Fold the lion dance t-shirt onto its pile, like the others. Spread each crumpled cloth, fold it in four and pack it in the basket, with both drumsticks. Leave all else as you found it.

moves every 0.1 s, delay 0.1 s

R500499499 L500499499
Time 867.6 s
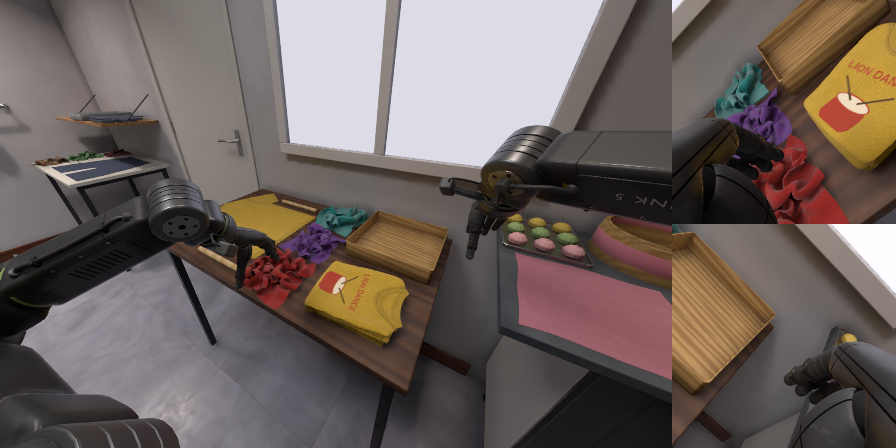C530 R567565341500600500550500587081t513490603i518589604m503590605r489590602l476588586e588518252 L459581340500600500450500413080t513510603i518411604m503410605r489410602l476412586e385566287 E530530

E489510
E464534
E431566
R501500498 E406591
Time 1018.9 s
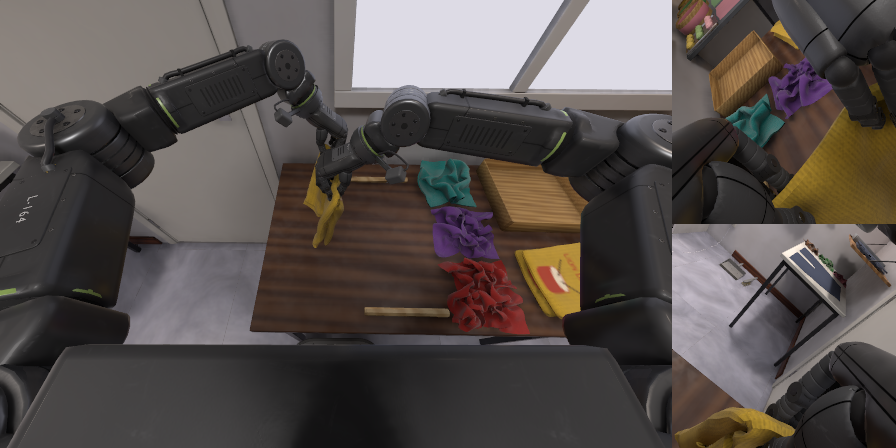C558 R496593323491600500401491504004t512524607i522539605m505542607r489540603l476540592e593551299 L496593352491600500400491498003t515472606i520455606m501458607r489461603l476460592e420552307 E500558

R499472498e499473501 L500472499e502473500
R500471499e499472501 L500471498e501473500
R500473499e498474500 L500473499e501474500
R500477499e498474500 L500477499e501475500
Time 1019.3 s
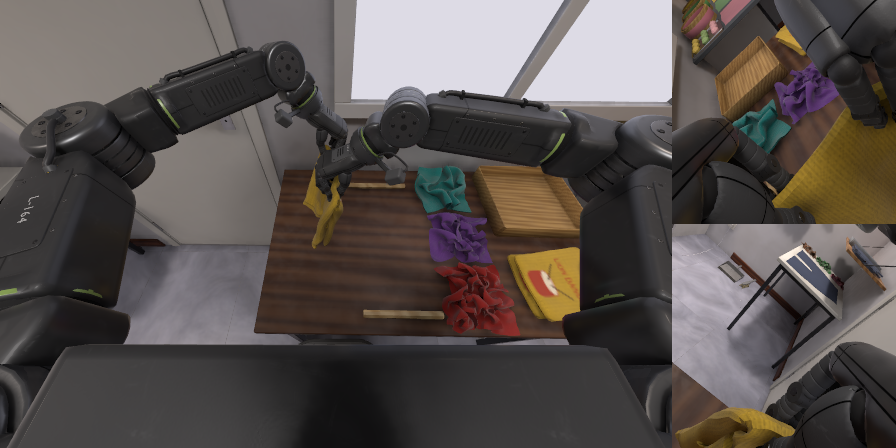C558 R496593323491600500401491504004t512524607i522539605m505542607r489540603l476540592e593553299 L496593352491600500400491498003t515472606i520455606m501458607r489461603l476460592e420553307 E500558

R500485499 L500485499
hold
hold
hold
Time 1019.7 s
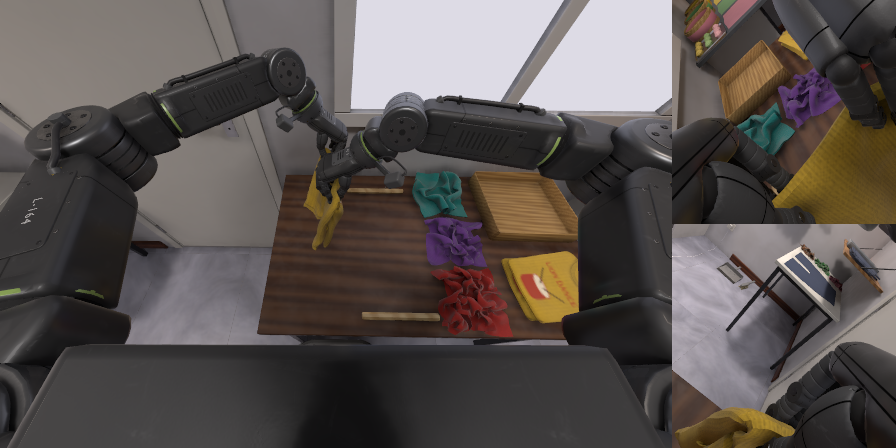C558 R496595323491600500401491504004t512524607i522539605m505542607r489540603l476540592e593553299 L496595352491600499400491498003t515472606i520455606m501458607r489461603l476460592e420553307 E500558

hold
hold
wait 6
B499497500
B498491500
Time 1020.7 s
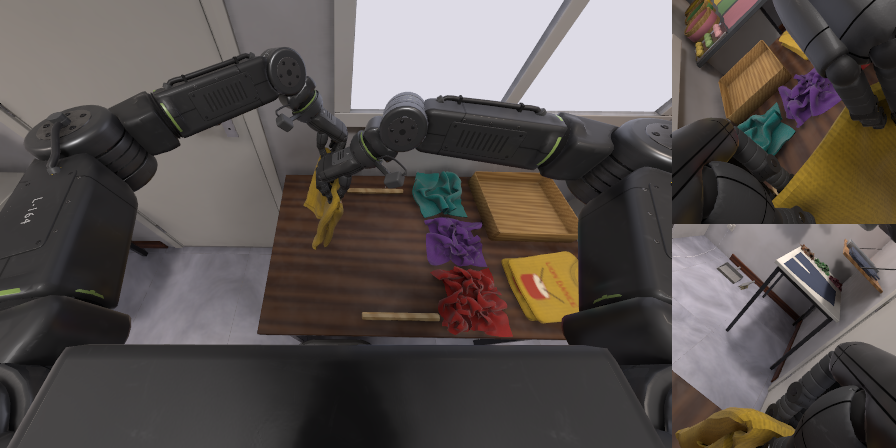C558 R496595323491600500401491504004t512524607i522539605m505542607r489540603l476540592e593553299 L496595352491600500400491498003t515472606i520455606m501458607r489461603l476460592e420553307 E500558

B497484500
L503498498 B495478500
B494472500
B493466500
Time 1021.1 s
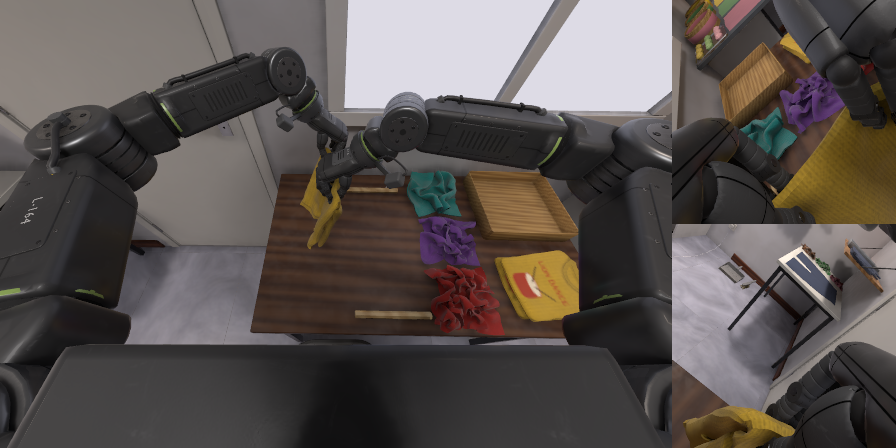C558 R497595323491600500400491504004t512524607i522539605m505542607r489540603l476540592e593553299 L497595352492600499400492498003t515472606i520455606m501458607r489461603l476460592e419553307 E500558

R501499498 B492461500
B490456501
B489451501
B488446500
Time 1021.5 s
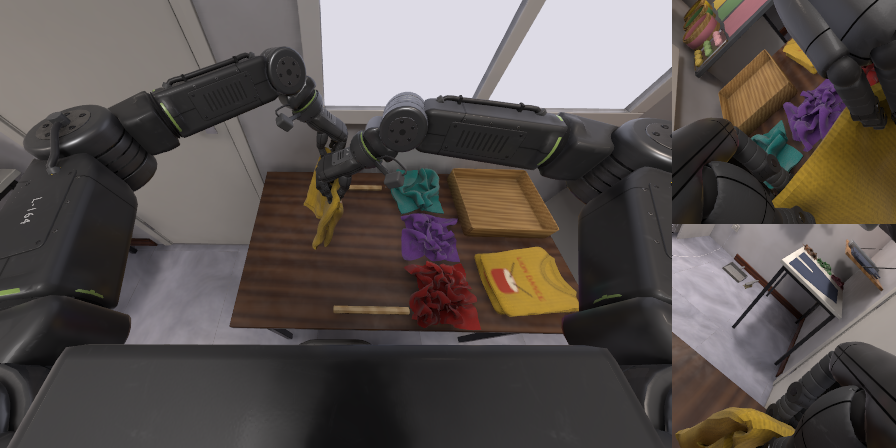C558 R497595323491600500400491504004t512524607i522539605m505542607r489540603l476540592e594553298 L497595352492600500400492498003t515472606i520455606m501458607r489461603l476460592e420553307 E500558

B487442500
B486438500
B486435501
B486432501
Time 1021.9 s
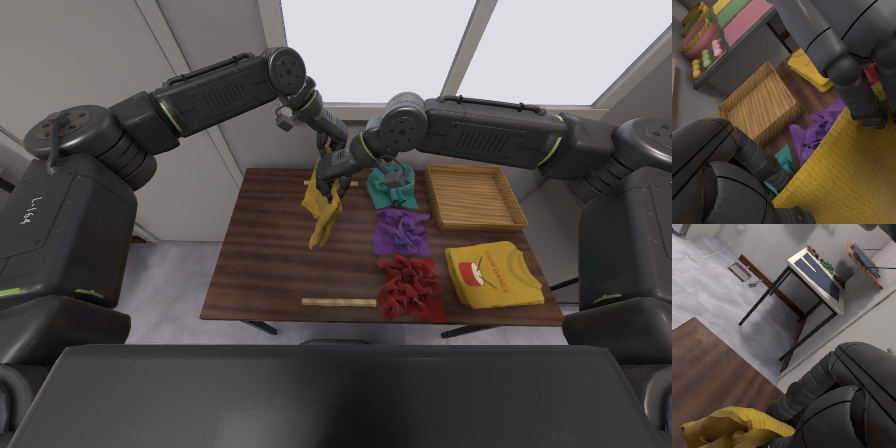C558 R496595323491600500401491504004t512524607i522539605m505542607r489540603l476540592e594553299 L497595352491600500400491498003t515472606i520455606m501458607r489461603l476460592e420553307 E500558

B485430501
B484428500
B484427500
B484426500
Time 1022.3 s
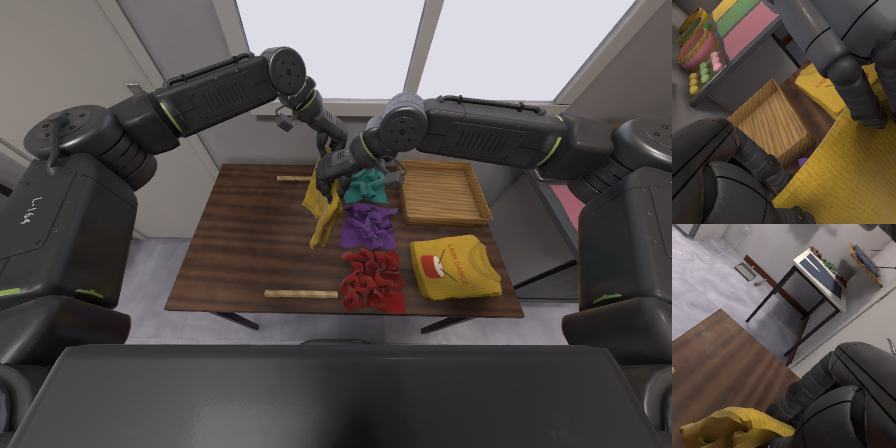C558 R496595323491600500401491504004t512524607i522539605m505542607r489540603l476540592e593553299 L497595352491600499400491498003t515472606i520455606m501458607r489461603l476460592e420553307 E500558

B484426501
B484426501
B484428500
B485430500
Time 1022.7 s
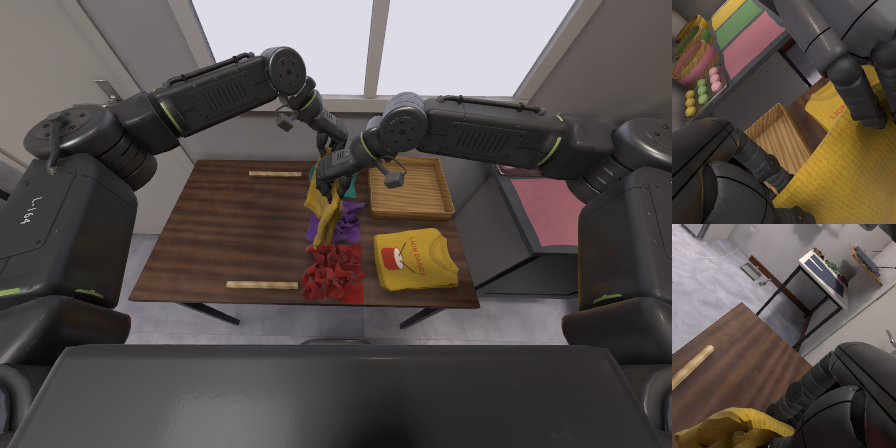C558 R496595323491600500401491504004t512524607i522539605m505542607r489540603l476540592e593553299 L496595352491600500400491498003t515472606i520455606m501458607r489461603l476460592e420553307 E500558

B485432500
B486434501
B486437501
B487441500
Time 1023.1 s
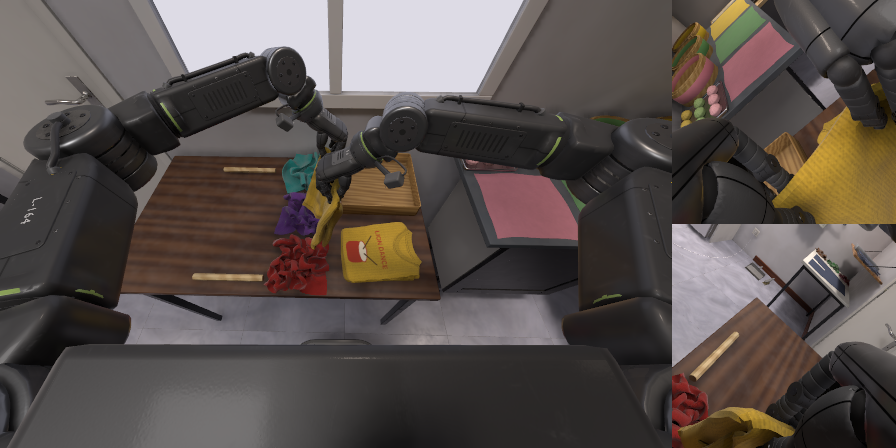C558 R496595323491600500401491504004t512524607i522539605m505542607r489540603l476540592e590553300 L496595352491600500400491498003t515472606i520455606m501458607r489461603l476460592e416553308 E500558

B488445500
B489450500
B490455501
B492460500
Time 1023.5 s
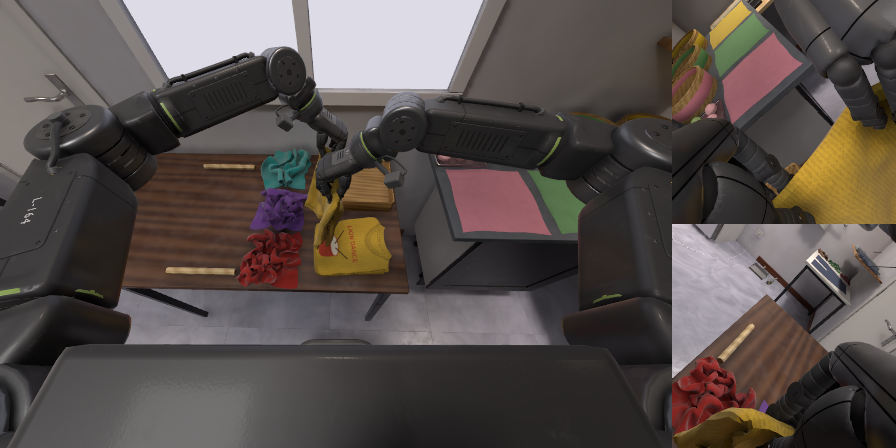C558 R496595323490600500401490504004t512524607i522539605m505542607r489540603l476540592e590553299 L496595352491600500400491498003t515472606i520455606m501458607r489461603l476460592e417553308 E500558

B493466500
B494471500
B495477501
B496483500
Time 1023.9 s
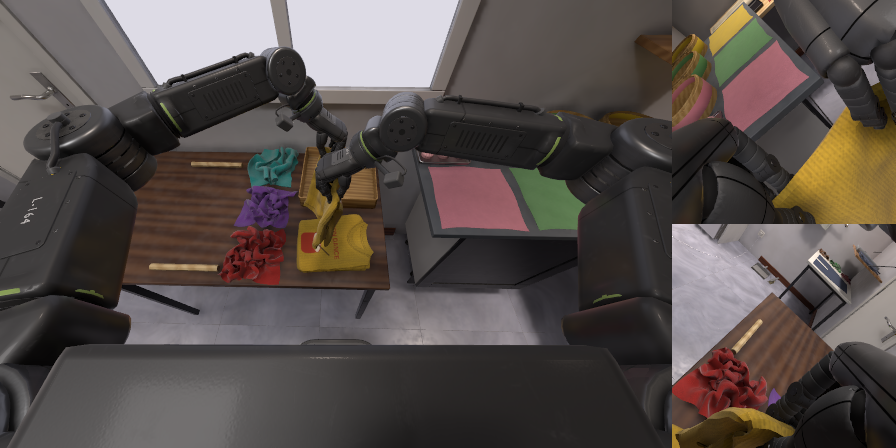C558 R496595323491600500401491504004t512524607i522539605m505542607r489540603l476540592e591553299 L496595352491600500400491498003t515472606i520455606m501458607r489461603l476460592e418553308 E500558

B498490500
hold
hold
hold
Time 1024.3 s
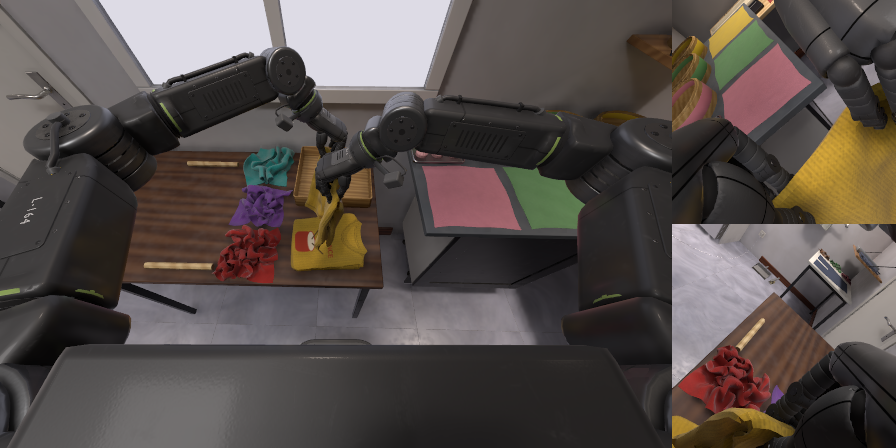C558 R496595323491600500401491504004t512524607i522539605m505542607r489540603l476540592e592553299 L496595352491600500400491498003t515472606i520455606m501458607r489461603l476460592e419553307 E500558

hold
hold
hold
hold
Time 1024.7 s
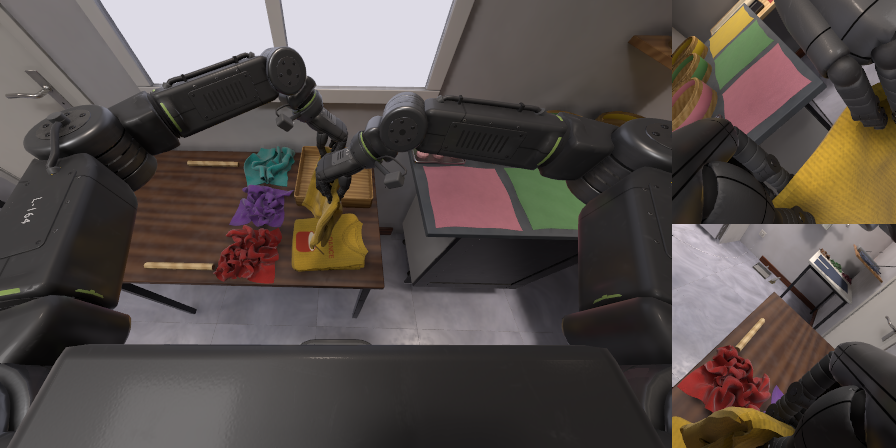C558 R496595323491600500401491504004t512524607i522539605m505542607r489540603l476540592e593553299 L496595352491600500400491498003t515472606i520455606m501458607r489461603l476460592e420553307 E500558

hold
hold
hold
hold
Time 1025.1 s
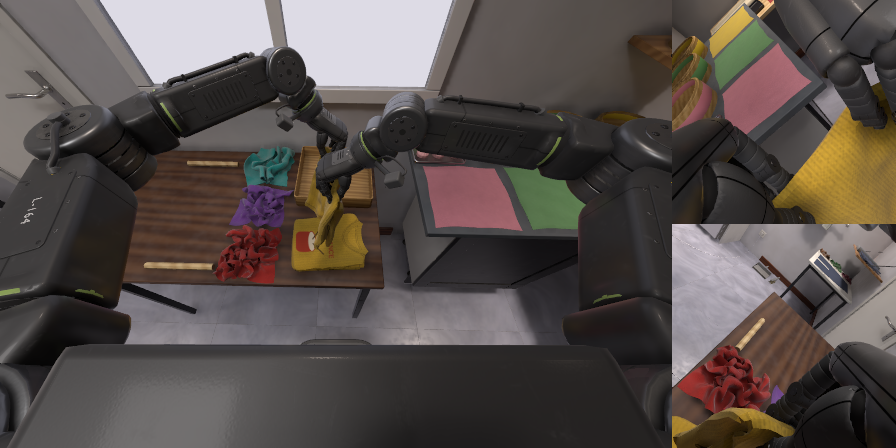C558 R496595323491600500401491504004t512524607i522539605m505542607r489540603l476540592e593553299 L496595352491600500400491498003t515472606i520455606m501458607r489461603l476460592e420553307 E500558

hold
hold
hold
hold
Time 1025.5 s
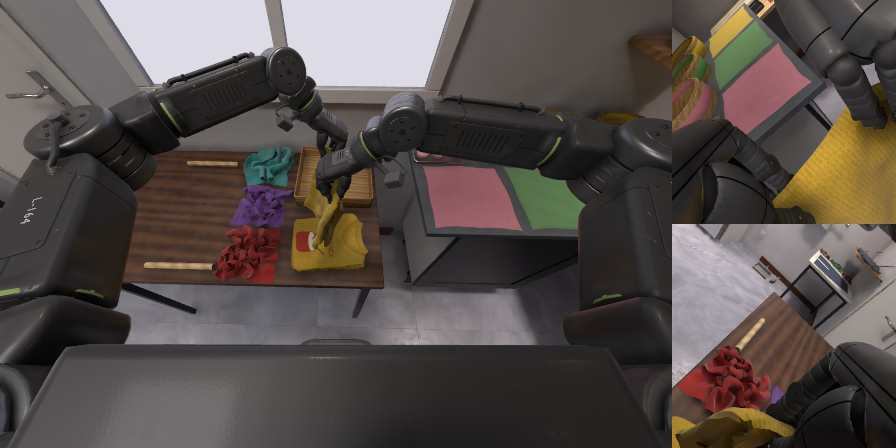C558 R496595323491600500401491504004t512524607i522539605m505542607r489540603l476540592e593553299 L496595352491600500400491498003t515472606i520455606m501458607r489461603l476460592e420553307 E500558

hold
R504499498500500499500 L504499498500500499500
R509499498500499497500 L509499498500499497500
R515500497500499496500 L514500497500499495500
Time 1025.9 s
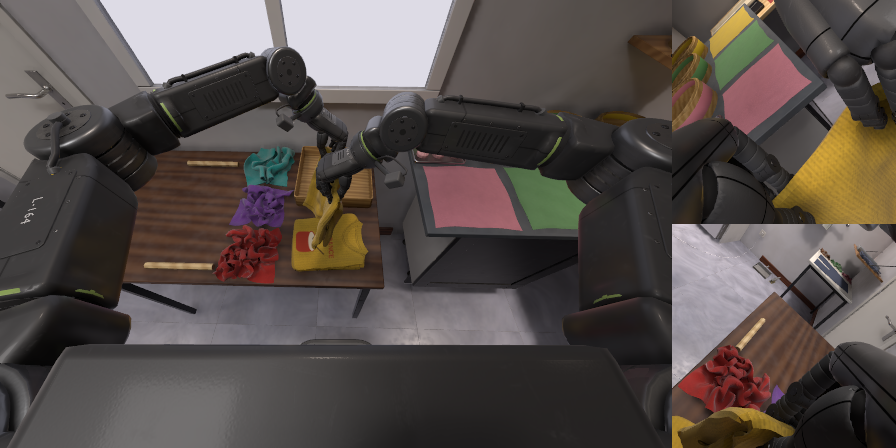C558 R497595323491600500401491504004t512524607i522539605m505542607r489540603l476540592e593553299 L497595352491600500400491498003t515472606i520455606m501458607r489461603l476460592e420553307 E500558

R518500497500499494500 L518500497501499494500
R521501497500499493500 L520501496501499493500
R522501497500499493500 L522501496501499493500
R524501496500499492500 L523502496501499492500
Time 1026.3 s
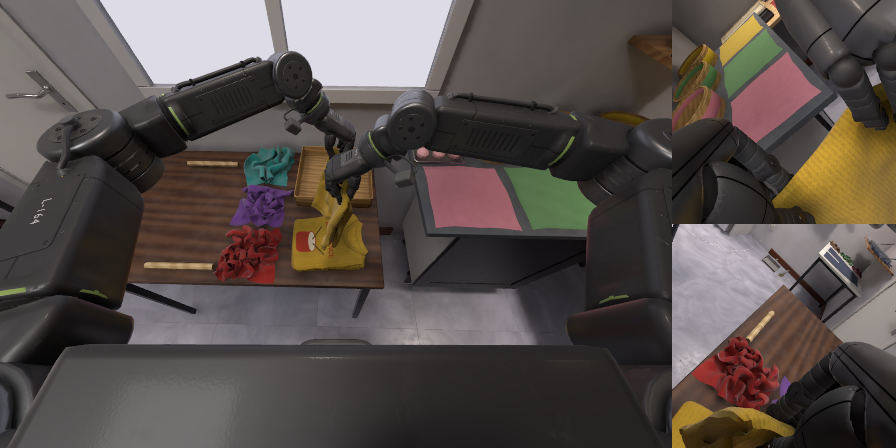C558 R501595323496600500400496503004t512524607i522539605m505542607r489540603l476540592e596552297 L502595352497600500400497497003t515472606i520455606m501458607r489461603l476460592e421555308 E500558

R525502496500499492500 L524502497501499492500
R526503496500498491500 L524503497500499491500
R526504496500499490500 L525504497500499491500
R526505497500499490500 L525505496500499490500
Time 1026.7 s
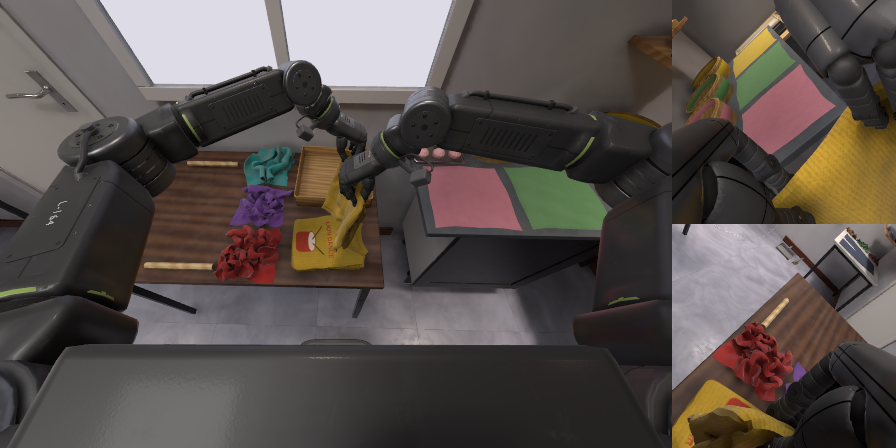C558 R509596322504600500400504502004t512524607i522539605m505542607r489540603l476540592e599551295 L509596351505600500400505496003t515472606i520455606m501458607r489461603l476460592e424557308 E500558

R526505497500500490500e507493494 L525506496501500490500e511512502
R526508497500500490500 L525509496501500490500
R526511496500500490500 L525513497501500490500
R526516496499500490500 L524517497501499490500
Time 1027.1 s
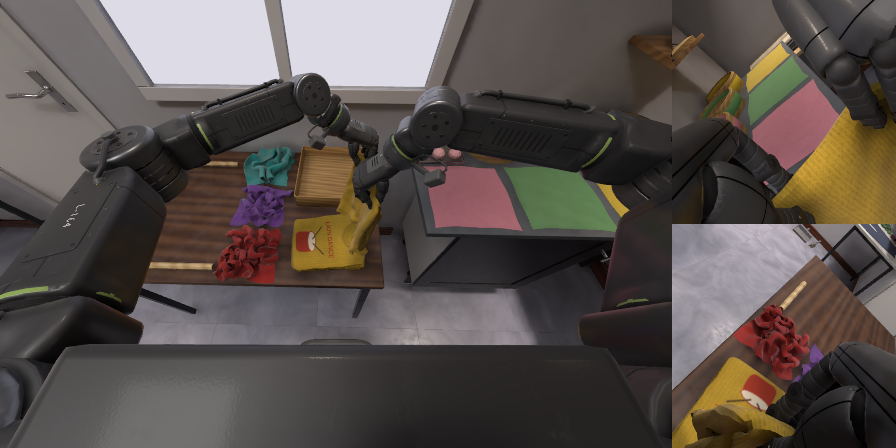C558 R519598321515599500401515501004t512524607i522539605m505542607r489540603l476540592e602549292 L518598350516599500401516496003t515472606i520455606m501458607r489461603l476460592e427561309 E500558

R523519497500500490500 L522519497501500490500
R519521498500500490500 L517521497501500491500
R512522498500500491500 L512522498501500492500
R507522498500500492500 L506522499501500493500
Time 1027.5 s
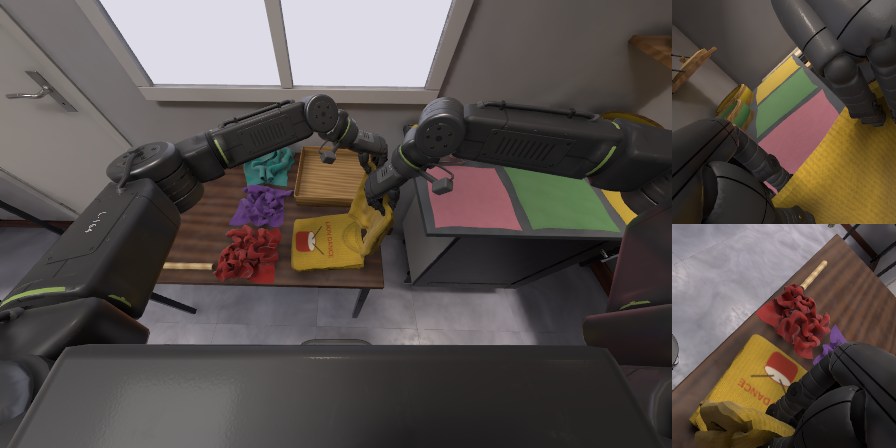C558 R525603321523597500403523501004t512524607i522539605m505542607r489540603l476540592e604549290 L524603350524597501403524496003t515472606i520455606m501458607r489461603l476460592e430567309 E500558

R503522498500500493500 L502522499501500494500
R501522499500500494500 L500521498500500495500
R500521499 L500521498500499495500
R500519499500500496500 L500519498
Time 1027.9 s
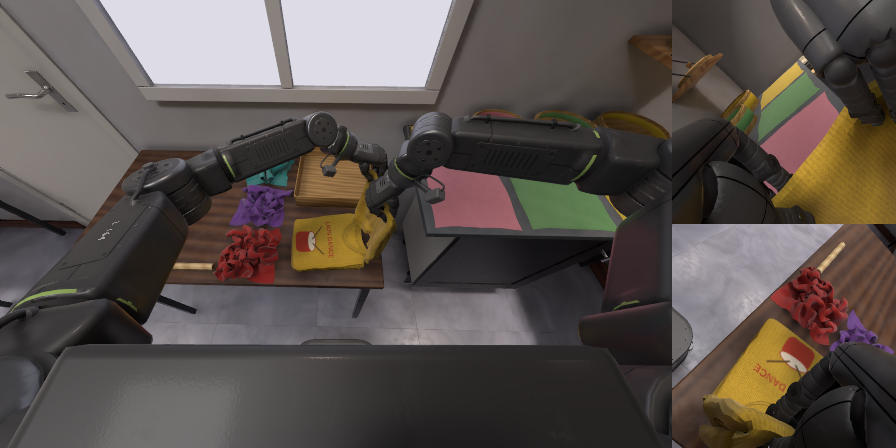C558 R528611321531595499405531501004t512524607i522539605m505541607r489540603l476540592e603551291 L526611350531595501405531496003t515472606i520455606m501458607r489461603l476460592e431574307 E500558

R499517499e494503505 L499517499501500497500
Re495502504 L499511499501500498500
R499506499
hold
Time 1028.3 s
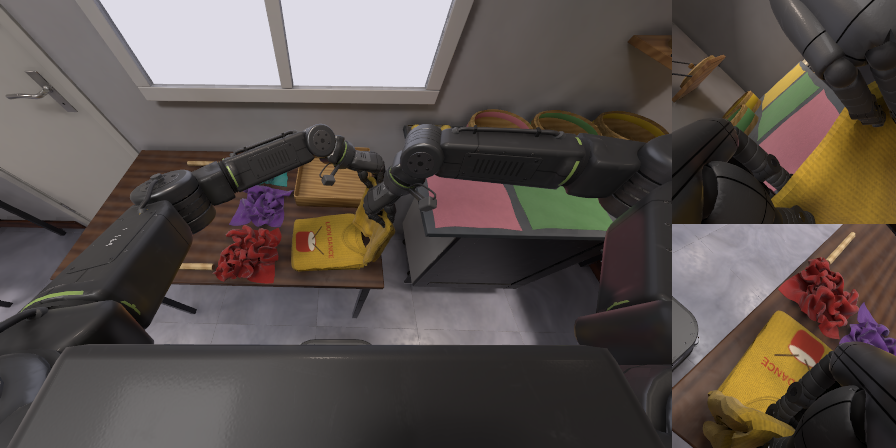C558 R528616321534594499406534501004t512524607i522539605m505541607r489540603l476540592e601553293 L527616350534594502406534496003t515472606i520455606m501458607r489461603l476460592e431579305 E500558

hold
R500500498
hold
hold
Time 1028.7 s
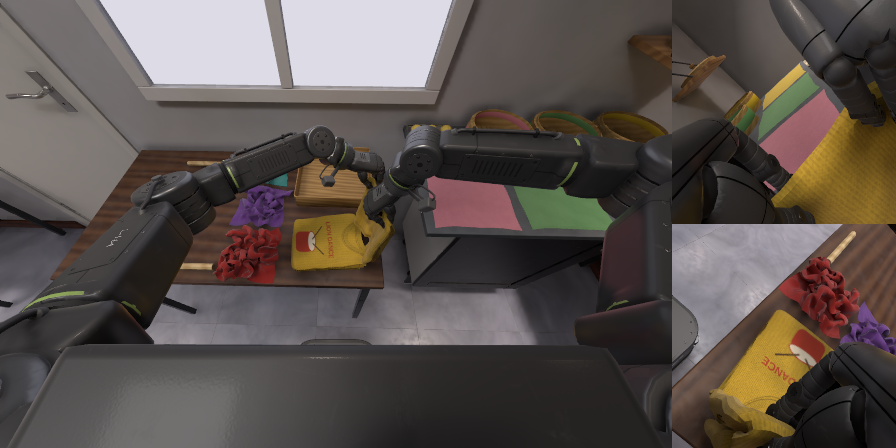C558 R528616321534594499406534501004t512524607i522539605m505541607r489540603l476540592e601553293 L527616350534594502406534496003t515472606i520455606m501458607r489461603l476460592e431579305 E500558

hold
hold
R499499499
R499501499500500499500 L499501498
R498506499 L498506498
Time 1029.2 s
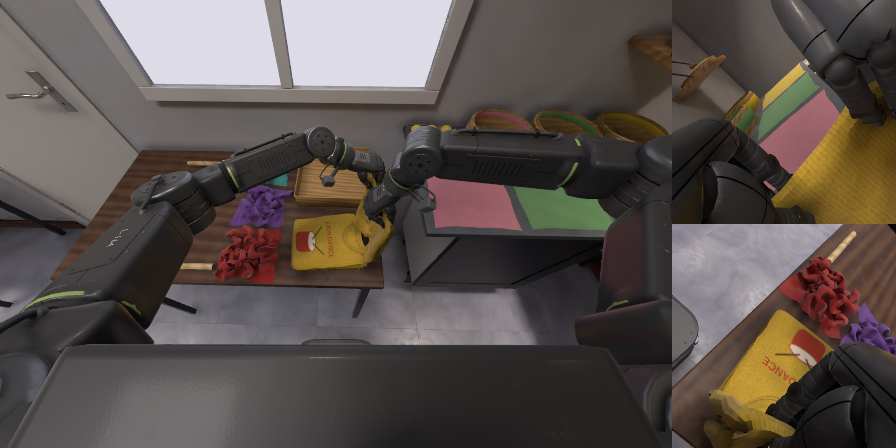C558 R528616321534594499406534501004t512524607i522539605m505541607r489540603l476540592e601553293 L527616350534594502406534496003t515472606i520455606m501458607r489461603l476460592e431579305 E500558

R496510498500499498500 L496510498500500499500
R493513498500499498500 L493513498499500498500
R489513498501499497500 L489513499e495509495
R484512498501500497500 L483512498500500497500e490509494
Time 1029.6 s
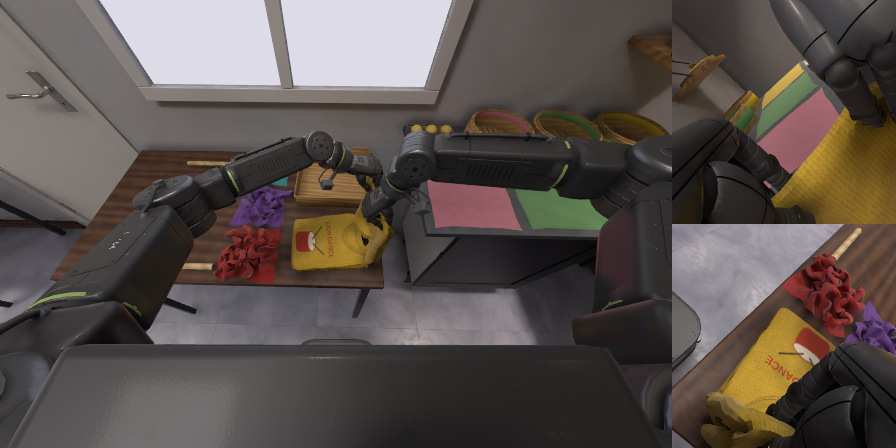C558 R527619321535594500406535500004t512524607i522539605m505541607r489540603l476540592e600554294 L526619349535594501406535496003t515472606i520455606m501458607r489461603l476460592e430581304 E500558

R478510498501500496500 L478510498500500497500
R473508498 L473507498501500496500
R470506498500500496500 L470506498500500496500
R469505498500500496500 L469504498500500496500
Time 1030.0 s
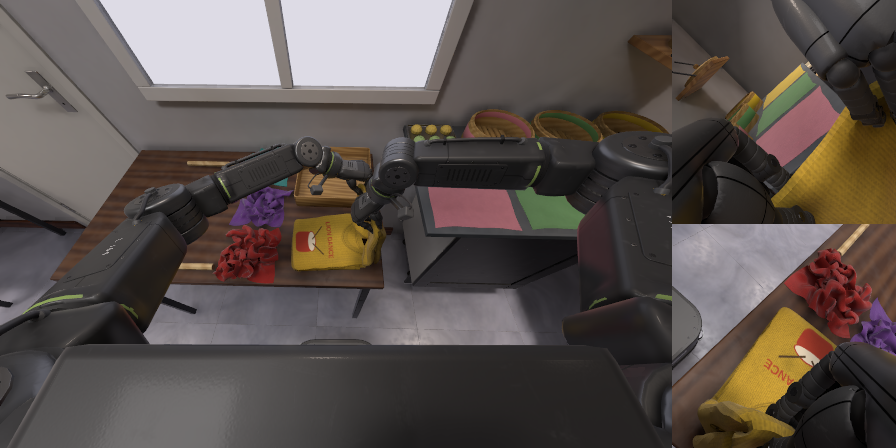C558 R521623320539592500408539501004t512524607i522539605m505541607r489540603l476540592e594556298 L519623349538592501408538496003t515472606i520455606m501458607r489461603l476460592e426583302 E500558

R469504498500500496500e467499518 L469504498500500496500
R468503497500500496500e466499517 L468503498500500496500
R469503497500500496500 L469503497500500496500
R469504497500500496500 L470503497500500496500
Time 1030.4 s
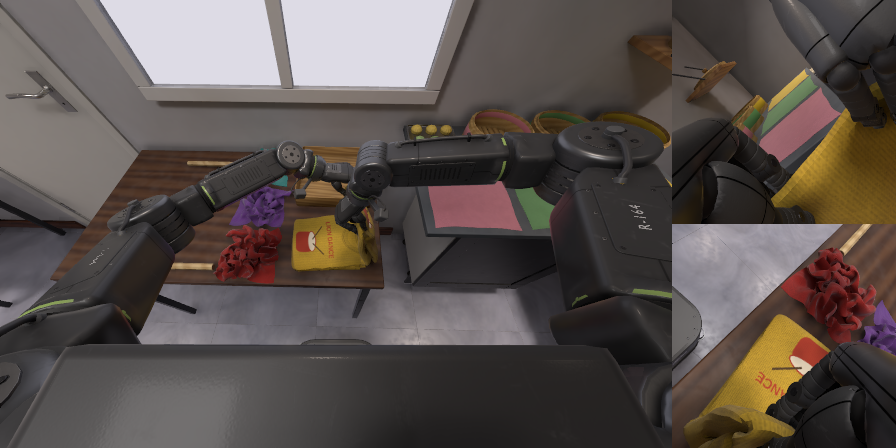C558 R512624320543590500410543500004t512524607i522539605m505541607r489540603l476540592e585556303 L510624349542591502409542496003t515472606i520455606m501458607r489461603l476460592e420586298 E500558

R471505498501500497500 L471505498500500496500
R472506498501500497500 L472506498
R474506498501500497500 L474507498500501497500
R477507498 L476507498500500497500e489504491
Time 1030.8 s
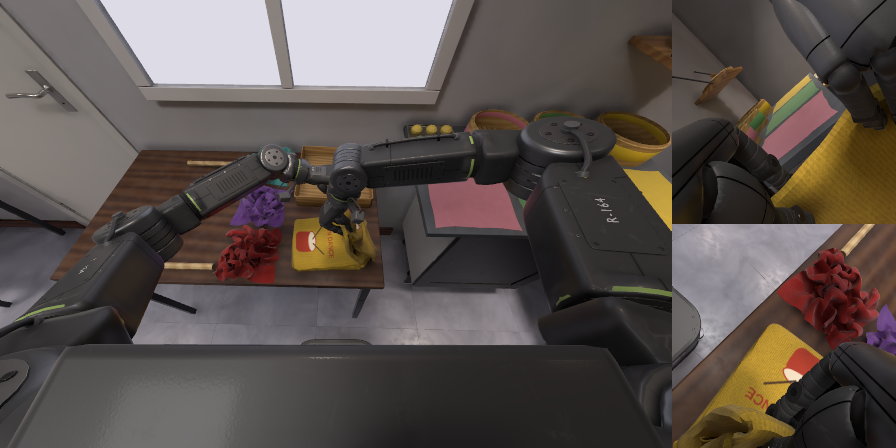C558 R503626320546589500411546500004t512524607i522539605m505541607r489540603l476540592e575557307 L502625349545589502411545496002t515472606i520455606m501458607r489461603l476460592e414589294 E500558

R479507497500500498500 L480507498500500497500
R482506498500500498500 L482506498
R486505498 L487505498
L492503498500500499500
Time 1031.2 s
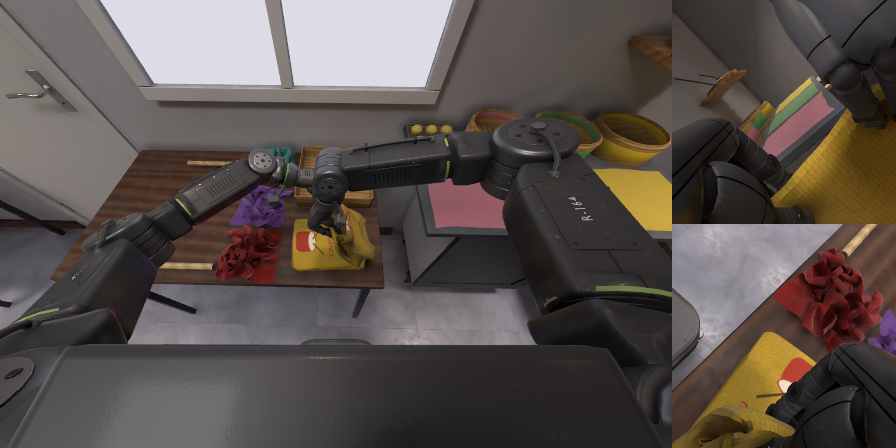C558 R497628320548588500412548501004t512524607i522539605m505541607r489540603l476540592e567559309 L495627349548588502412548496002t515472606i520455606m501458607r489461603l476460592e411590291 E500558

L496501499
hold
hold
hold
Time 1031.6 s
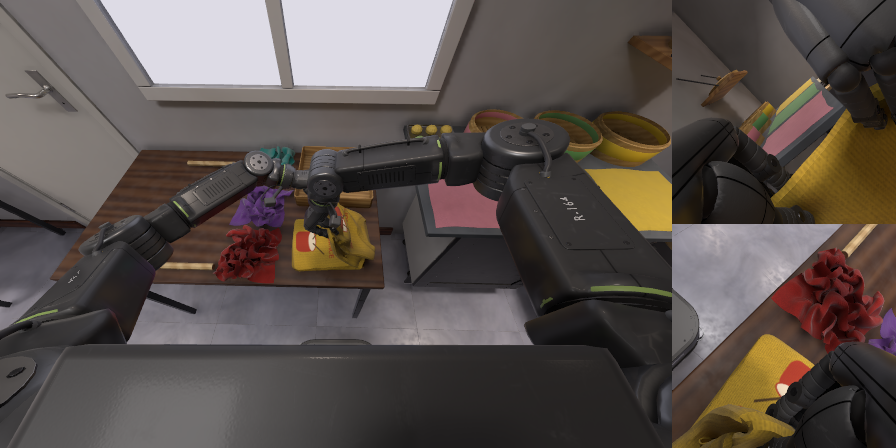C558 R495628320549587500413549501004t512524607i522539605m505541607r489540603l476540592e565559310 L494628349548587501413548496002t515472606i520455606m501458607r489461603l476460592e410590290 E500558

hold
hold
L501499499
R502499499
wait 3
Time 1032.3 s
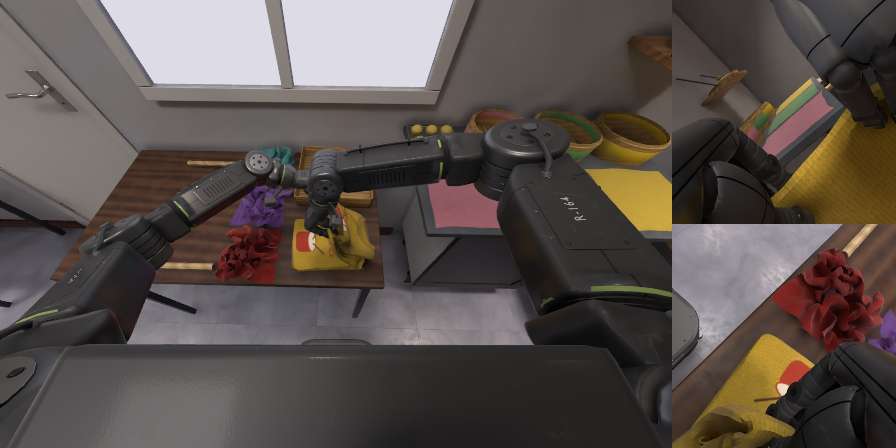C558 R495628320549587500413549501004t512524607i522539605m505541607r489540603l476540592e565559310 L494628349548588501413548496002t515472606i520455606m501458607r489461603l476460592e410590290 E500558

hold
R496502499500500499500 L496501499501500499500
R491504498 L492504498
R486507498500500498500 L486507498501500498500
R482509498500500497500 L483510498501500497500
R480512499501500496500 L480512498501500496500
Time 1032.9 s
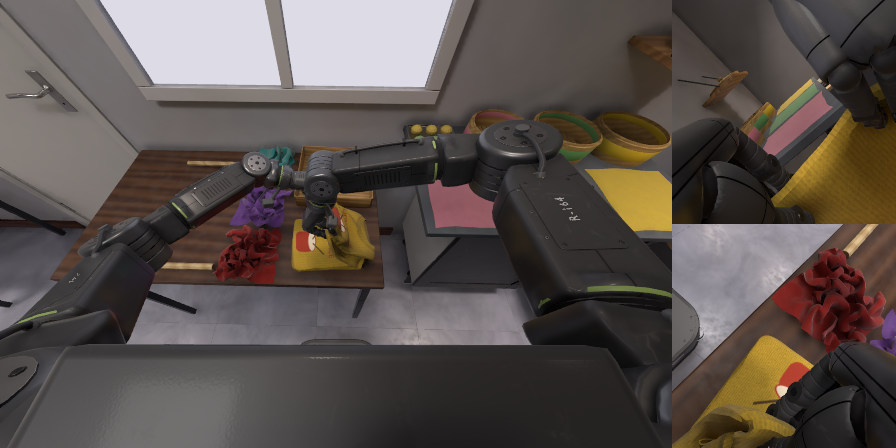C558 R493629320549587499413549500004t512524607i522539605m505541607r489540603l476540592e562560310 L492629349549587502413549496002t515472606i520455606m501458607r489461603l476460592e409591289 E500558

R478514498501500496500 L479514499501500496500
R477516498501500496500 L478517498500500496500
R476518498500500496500 L477518498500500495500
R476520498500500495500 L476520497500500495500
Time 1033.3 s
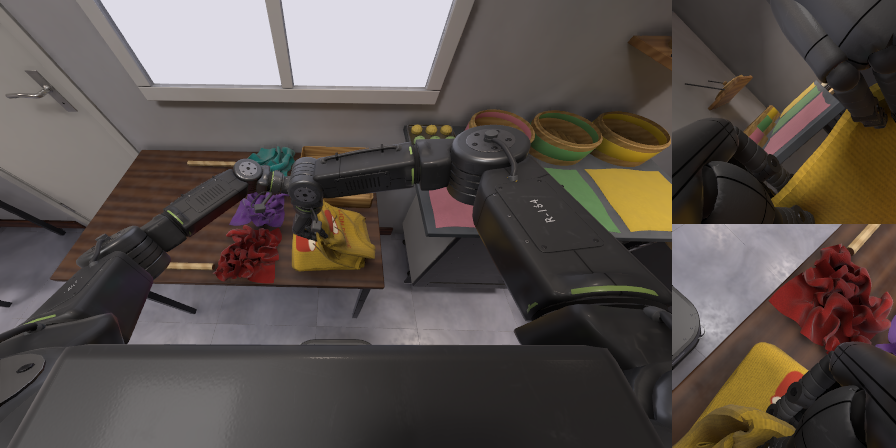C558 R487633320553585500415553501004t512524607i522539605m505541607r489540603l476540592e554563310 L486633349553585503415553497002t515472606i520455606m501458608r489461603l476460592e408594286 E500558

R476521498500500495500 L476522497500500495500
R476523497501500495500e465523491 L477523497501500495500
R477524497501500495500e466528488 L478525497501500495500
R479525497501500495500e469533485 L479524498501500494500
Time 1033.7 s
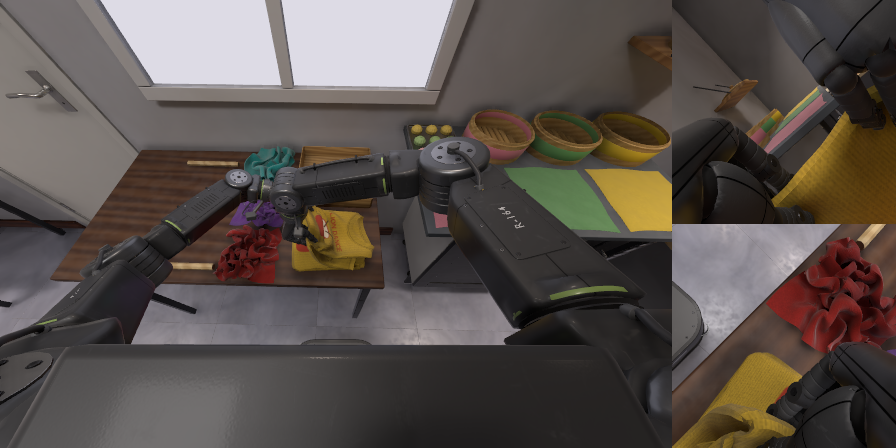C558 R480640319558582499418558500004t512524607i522539605m505541607r489540603l476540592e543567309 L479640348557582502418557497002t515472606i520455606m501458608r489461603l476460592e408597283 E500558

R481525497501500495500e470533483 L481525498500500495500
R483525497501500495500e470530482 L483524498500500495500
R485525498501500495500 L485524498500500495500
R487524498501500495500 L487523498500500496500
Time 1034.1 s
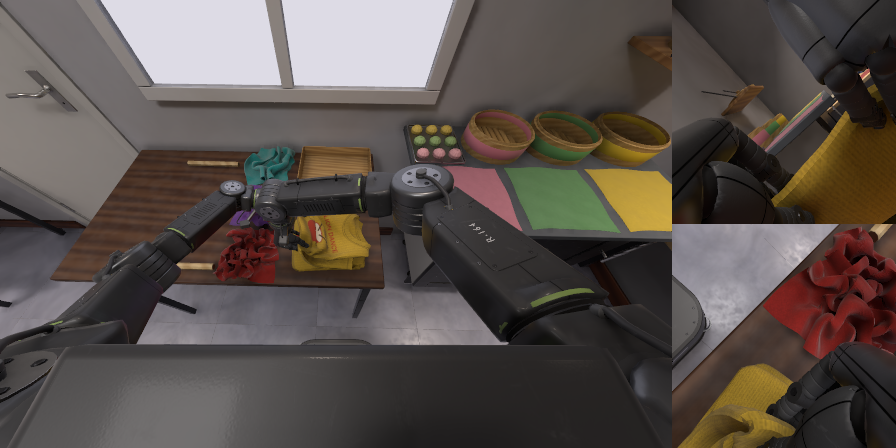C558 R474647319562578499422562501004t512524607i522539605m505541607r489540603l476540592e534577305 L472647348562578503422562497002t515471606i520455606m501458608r489461603l476460592e411600282 E500558

R489522498500500496500 L488521498500500496500
R491519498500500497500 L490519498500500497500
R493516498500500497500 L493516498501500497500
R496511498 L496511498
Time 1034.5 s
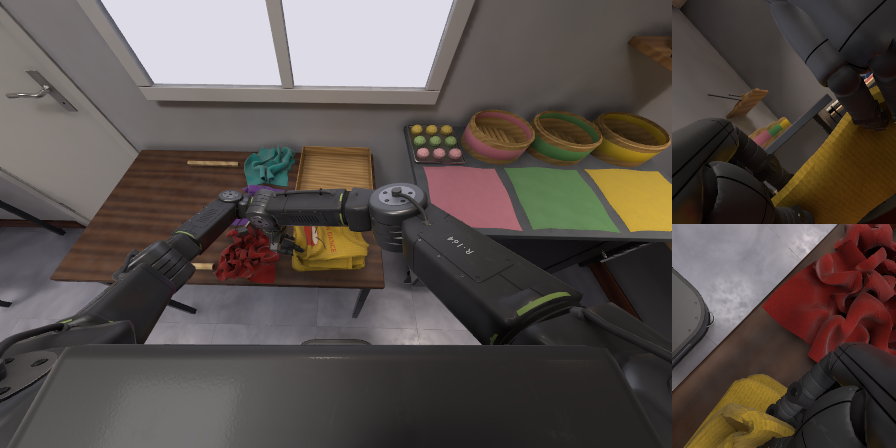C558 R470655319566575499425566501004t512524607i522539604m505541607r489539603l476540592e525582300 L469654348566575503425566497002t515471606i520455606m501457608r489461603l476460592e417602284 E500558

R498506498
hold
R500500499 L500499499500500501500
hold
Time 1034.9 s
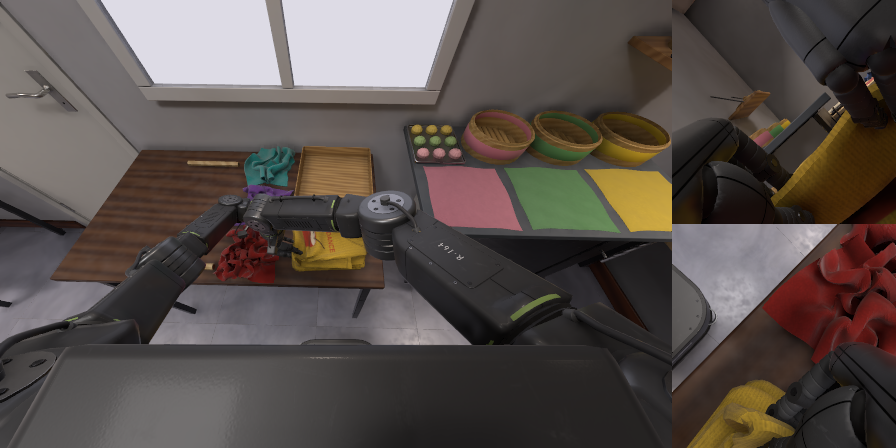C558 R469657319567574499426567501004t512524607i522539604m505541607r489539603l476540592e522583297 L467657348567574503426567497002t515471606i520455606m501457608r489461603l476460592e421603286 E500558

hold
hold
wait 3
Rt503532488i495492496m499492495r500501500l500502500 Lt500474489i496514494m503509495r500499500l500499501
Rt501516495i496503500m499505499r500507500l498510502 Lt498489496i497502499m502497498r499491501l498490502
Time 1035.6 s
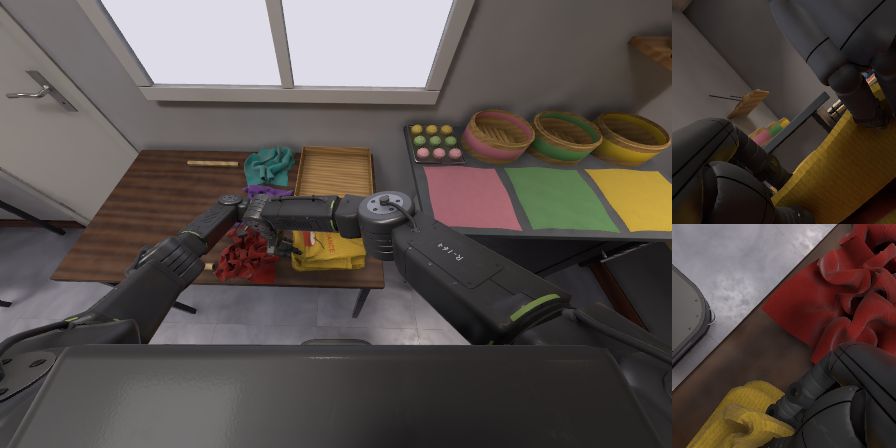C558 R468658319567574499426567501004t512524607i522539604m505541607r489539603l476540592e521583297 L467657348567574503426567497002t515471606i520455606m501457608r489461603l476460592e420602286 E500558

Rt501496498i498519502m499520500r499520501l498524501 Lt497509499i498485500m501482499r499479501l499477501
Rt501485498i499522500m500524499r499523500l500525500 Lt498518499i499479499m501479498r499477500l500475500
Rt501482499i498520499m500521499r501518499 Lt498520499i499479498m502483498r500483499l501483499
Ri499514498m500510499r502508499 Lt499513499i500488498m501489498r502493498l502493499
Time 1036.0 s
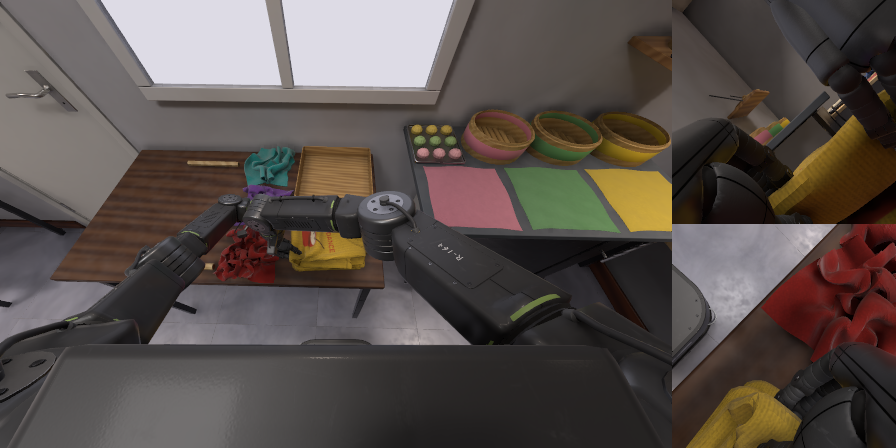C558 R468658319567574499426567501015t512525605i519551606m503553606r488552603l474555594e521583297 L467657348567574503426567497014t514474605i518447607m502447607r488447604l474445594e420602286 E500558

Rt500496499i499506499r501506499l501504499 Lt500504499i500497499r501494499l502496499
Ri500502500l501503499 Lm500498500l501497499
Rt500501500 Lt500499500
Rr500501500
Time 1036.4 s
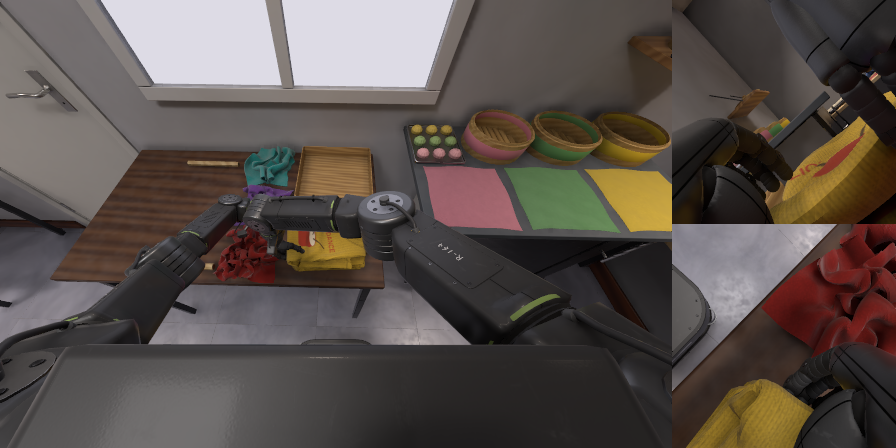C558 R468658319567574499426567501045t513510604i517568605m503568605r490567602l477569592e521583297 L467657348567574503426567497045t513489604i518432605m503432605r489433602l477431592e420602286 E500558

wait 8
R499498499500499502500 L499498498500500501500
R495496499501499504500 L494496498500500503500
R491494499501500507500e505504500 L488494498499500506500
R488492499501500510500e508506501 L484491498499500509500
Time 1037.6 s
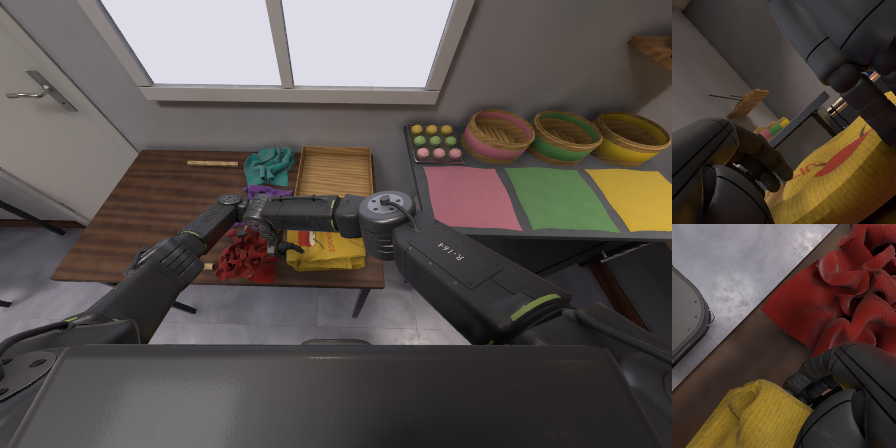C558 R468657319566575499425566500045t513511604i517568605m503568605r490568602l477570592e522583297 L467657348566575503425566497044t513489604i518432605m504432605r489432602l477430592e420602286 E500558

R488490499500500513500 L481488499499499511500e472488493
R491488499500500515500 L481486498499498512500e469486492
R494486498500501516500 L482485498499497513500e468484491
R497484498500503517500 L483483498499497514500
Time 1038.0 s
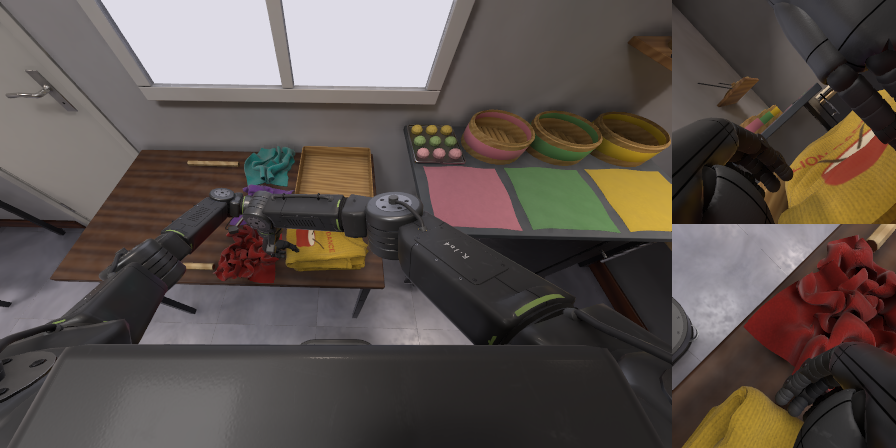C558 R464655319557582500418557501045t513511604i517568605m503568605r490568602l477570592e525585298 L461655348558581503419558496044t513489604i518432605m504432605r489432602l477430592e412600283 E500558

R499483498500505517500 L484482498499496514500
R500481497501506517500 L485481498499495513500
R501481497501507516500 L487482498498494513500
R501482496501508515500 L489482498498493512500
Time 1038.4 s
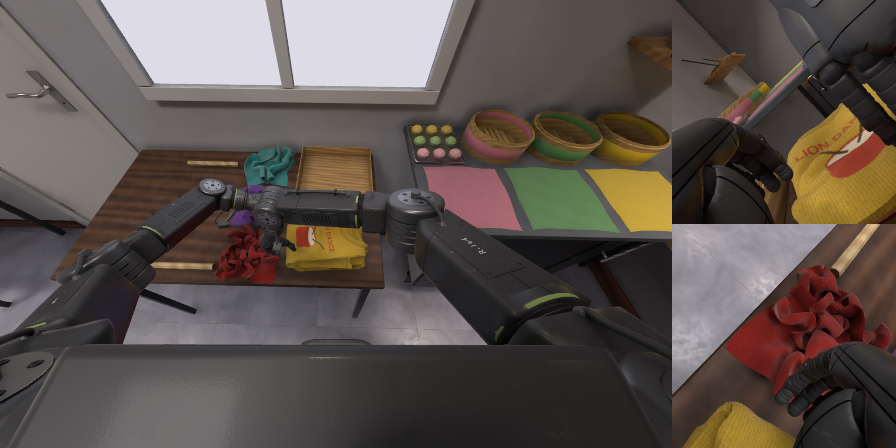C558 R462651318542591499409542504045t513511604i517568605m503568605r490568602l477570592e535585301 L455650348545589504411546492044t513489604i518432605m504432605r489432602l477430592e402594280 E500558

R502483496501508513500 L492483498499493511500
R502485496501508511500 L495485498499494509500
R502487497501506509500 L498488498499495507500
R501492498500504505500
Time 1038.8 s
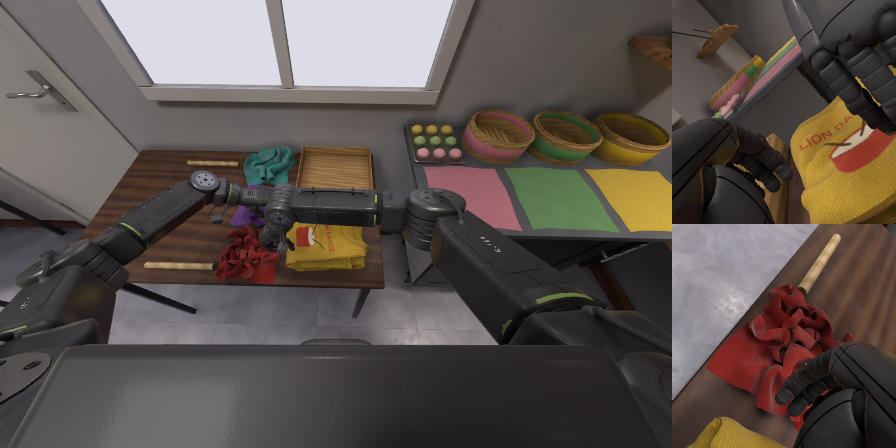C558 R462646317528596497405528512045t513511604i517568605m503568605r490568602l477570592e544586302 L452645348534594505407534485044t513489604i518432605m504432605r489432602l477430592e395589277 E500558

R501495499
hold
hold
hold
